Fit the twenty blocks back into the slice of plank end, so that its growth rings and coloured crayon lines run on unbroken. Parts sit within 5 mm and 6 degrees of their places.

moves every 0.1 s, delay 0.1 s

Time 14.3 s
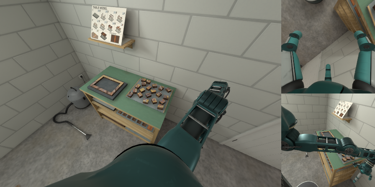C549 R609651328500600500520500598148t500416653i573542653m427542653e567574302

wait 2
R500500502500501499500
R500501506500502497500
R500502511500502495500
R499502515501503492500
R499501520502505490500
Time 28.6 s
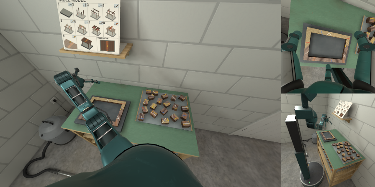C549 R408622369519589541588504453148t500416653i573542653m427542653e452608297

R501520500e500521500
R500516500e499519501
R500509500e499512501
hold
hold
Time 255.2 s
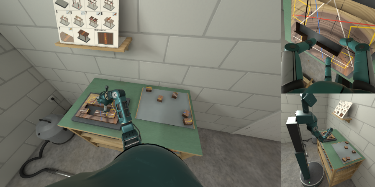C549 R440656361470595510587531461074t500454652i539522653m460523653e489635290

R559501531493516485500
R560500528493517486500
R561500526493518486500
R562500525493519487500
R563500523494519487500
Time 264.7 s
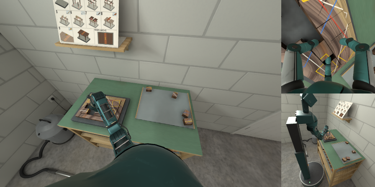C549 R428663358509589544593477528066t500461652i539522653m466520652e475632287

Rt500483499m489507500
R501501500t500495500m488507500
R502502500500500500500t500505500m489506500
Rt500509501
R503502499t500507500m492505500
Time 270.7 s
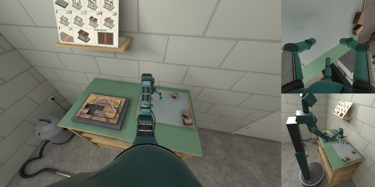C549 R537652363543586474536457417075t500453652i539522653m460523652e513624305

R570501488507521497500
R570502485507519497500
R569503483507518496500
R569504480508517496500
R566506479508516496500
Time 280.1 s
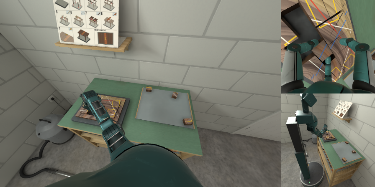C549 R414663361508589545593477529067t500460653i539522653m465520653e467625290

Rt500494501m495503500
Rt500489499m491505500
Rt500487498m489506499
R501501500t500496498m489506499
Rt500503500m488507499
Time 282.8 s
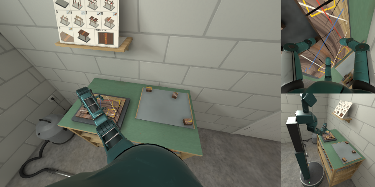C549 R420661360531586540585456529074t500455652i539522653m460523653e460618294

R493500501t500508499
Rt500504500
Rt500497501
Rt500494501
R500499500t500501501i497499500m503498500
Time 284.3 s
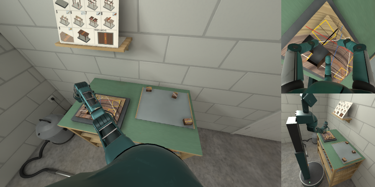C549 R397653369497594535600502503061t500461652i533519653m467519653e458610299

R474502509497512522500
R484505506498508514500
R492507503499504508500
R497508501
R500506500
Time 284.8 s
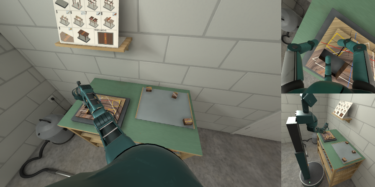C549 R388656372480592533596525489061t500461652i533519653m467519653e459611300

hold
hold
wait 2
R501506499
R501512499
R501515499
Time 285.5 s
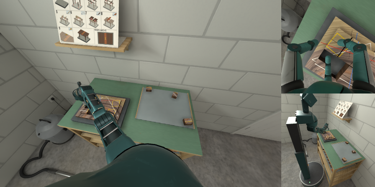C549 R388657371480592533596525490061t500461652i533519653m467519653e459612299

R501512500
R501509500
R500505500
hold
hold
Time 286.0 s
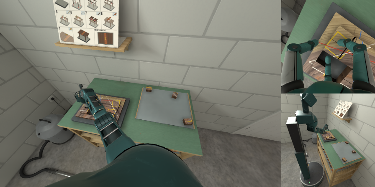C549 R388662371480592533596525490061t500461652i533519653m467519653e459612299

hold
R500500502500500499500
R500501503
R501501505
R502501505
R502499504
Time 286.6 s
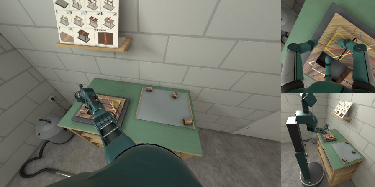C549 R389663373480592533596524490061t500461652i533519653m467519653e458609301

R501500502
hold
R500500500
R499500495
R498500490
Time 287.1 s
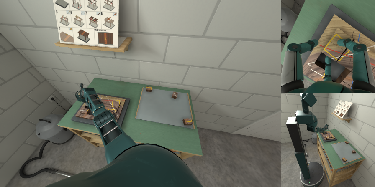C549 R389663373481592533596524490061t500461652i533519653m466520653e459609301

R499500491
R500499496501501500500
hold
R500500500500500500500
hold
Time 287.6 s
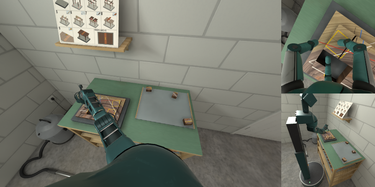C549 R388663371481592534596524489061t500461652i533519653m466520653e459613298

R500500500
R500499500
R500493500
R500486500
R503480501
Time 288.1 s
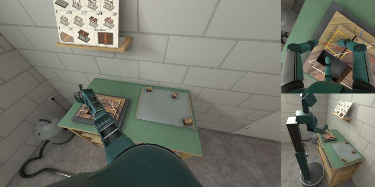C549 R388660371481592534596524489061t500461652i533519653m466520653e459612299

R507478503500500499500
R517484509499500497500
R528492515499499495500
R542499521498498493500
R552502524498498492500
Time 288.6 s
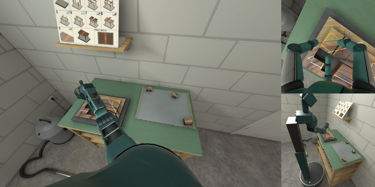C549 R397654375485593533598519490061t500461652i533519653m466520653e463611302

R560503526498498492500
R563503526499498492500
R564502525499498492500
R564501523500497493500
R565500522500497493500
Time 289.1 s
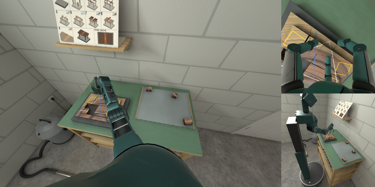C549 R428655388496595530600506494061t500461652i533519653m466520653e476611310

R565501520501497493500
R565500519501498494500
R566501518502498494500
R566500517502498495500
R566500515503498495500
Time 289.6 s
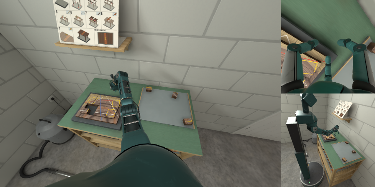C549 R462655398505594533600495499061t500461652i533519653m466520653e491611315

R567499513504498495500
R568500512504498495500
R568500511505498495500
R568499509505499495500
R567499507506499496500
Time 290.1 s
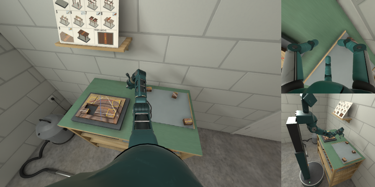C549 R496655404511591540599487502061t500461652i533519653m466520653e507611316

R568499506507499496500
R568500504508499495500
R568500502508500494500
R568500500508500494500
R568500498509500494500
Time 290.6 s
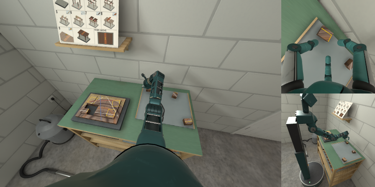C549 R535655407518583553598478501061t500461652i533519653m466520653e523611313

R568500495510500494500
R567502492510501493500
R567503489509501493500
R564504487509502493500
R557504486508502493500
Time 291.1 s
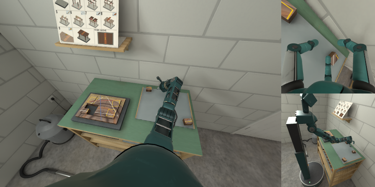C549 R569655403527570565594468495061t500461652i533519653m466520653e538612306

R546507487507502494500
R532509490505502495500
R520512493503502497500
R509512496
R503511498
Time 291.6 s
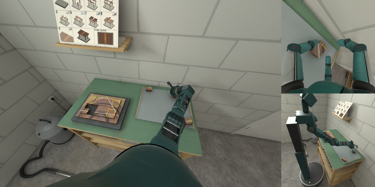C549 R585660398534563570592462490061t500461652i533519653m466520653e544614302

hold
hold
hold
R500500500
hold
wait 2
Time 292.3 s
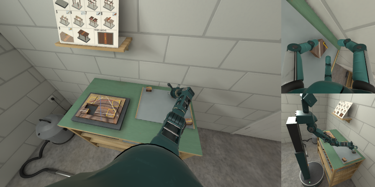C549 R585661398534563570592462490061t500461652i533519653m466520653e544614302

R501507501500499499500
R502514501
R502517501
R501514501
R500510500
R500505500
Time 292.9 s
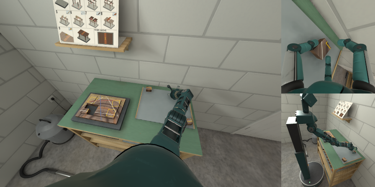C549 R585668398534563570592461491061t500461652i533519653m466520653e545610303

R500501500
hold
hold
hold
Rt500508500m507496500
hold
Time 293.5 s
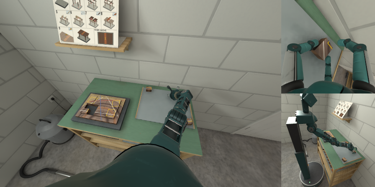C549 R585669398534563570592461491057t500465652i533519653m469518653e545610304

hold
Rt500504500m504498499
Rt500505500m506497499
Rt500507500m508496498
Rt500508499m509495497
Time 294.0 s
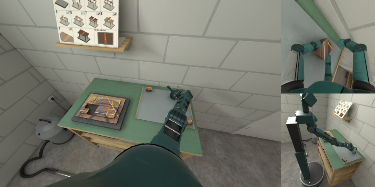C549 R585669398534563570592461491053t500468653i533519653m471517653e545610304

Rt500508498m511494496
Rt500508496m512493496
Rt500508495m513493495
hold
hold
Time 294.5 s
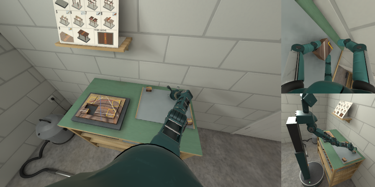C549 R585669398534563570592461491052t500468652i533519653m472516652e545610304

R500492500
R500484500
R500476500
R499472501500501500500
R497469506499504499500
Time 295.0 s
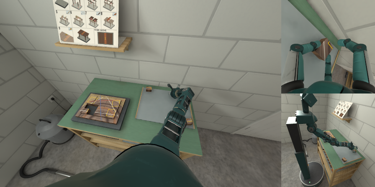C549 R585660398534563570592461490052t500468652i533519653m472516652e544613302

R493468510497508499500
R485468513495515499500
R476470512493523499500
R465478505492532499500
R458486497492538498500
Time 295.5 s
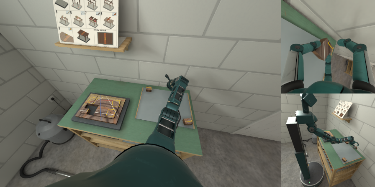C549 R577645403554568549584457466052t500468652i533519653m472516652e533611309

R452495487496541498500
R450501481500542496500
R447511474505541496500
R446517472508538495500
R453525473508530496500
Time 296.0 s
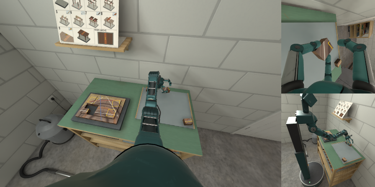C549 R550649390577564500535457417052t500468652i533519653m472516652e510617311

R463528477507521497500
R476528482504513499500
R485524488502507499500
R493517494501503500500
R497511498
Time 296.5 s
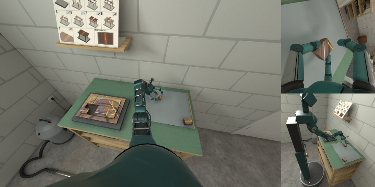C549 R540660383577563490520462410052t500468652i533519653m472516652e501622307

R500505500
R500502500
hold
R500500500
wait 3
R502502499500503500500
R503505499499504500500
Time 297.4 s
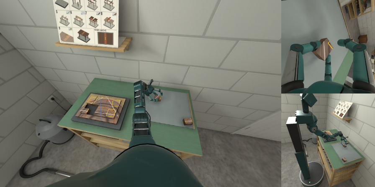C549 R540661383577563490520461410052t500468652i533519653m472516652e502622307

R502508499499503500500
R501510500
R500512500
R500512500
R500510500
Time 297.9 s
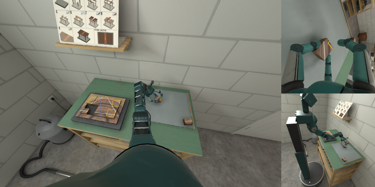C549 R541666383577563486516461410052t500468652i533519653m472516652e502620309

R500506500
R500503500
R500502500
hold
hold
